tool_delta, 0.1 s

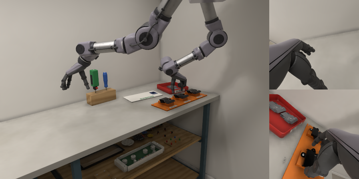R 275 431 1379, 1 100 1, 86 -2 50, 43, tips 15 7 124, 24 86 126, 5 44 74, -11 40 66, -27 37 59. L -309 302 1079, 0 100 0, 98 0 -19, 96, tips 15 12 123, 26 -105 124, 5 -106 125, -16 -106 122, -40 -102 103. Base. Camera 1298, -1 29 96, 100 3 0

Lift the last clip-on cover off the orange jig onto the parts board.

R499501521500500500499t500501500i500500499m500500501r500500499l500501500 L500500500 B500500500
